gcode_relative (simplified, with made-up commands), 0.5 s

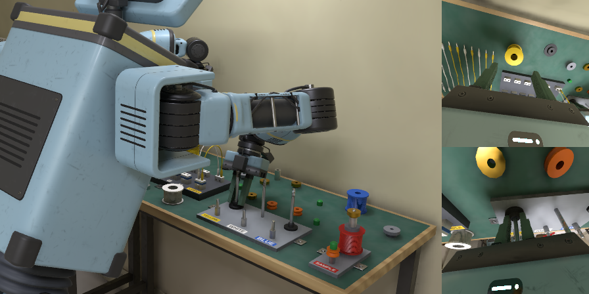R 436 -87 30, -41 -8 -91, 19 -98 0, 20. L 628 276 160, 0 1 -100, 0 -100 -1, 72. Base. Camera -593 -968 605, 70 64 -30, 68 -73 3

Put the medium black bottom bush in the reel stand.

T1 G91 G1 X0.0 Y0.0 Z-0.7 A0.0 B0.0 C0.0 S33.8
